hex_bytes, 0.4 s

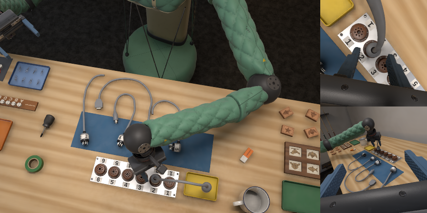R -462 780 546, 73 7 -68, -68 0 -74, 110. L -26 979 151, 19 92 -34, -87 0 -48, 49. Camera 1863, 0 93 38, 100 0 0

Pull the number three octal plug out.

8008007FF8008008000007E380697D8067FD804970
